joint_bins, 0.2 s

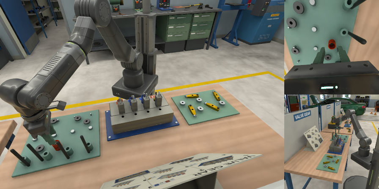R joints -3 48 61 0 71 44, 673 -34 79, -1 1 -100, 66 75 0, 41. Torso joints 425. Base. Camera 819 437 561, -70 -34 -63, -43 90 -1

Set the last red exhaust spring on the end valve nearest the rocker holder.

128 130 128 126 125 132 94 128 128 128 128
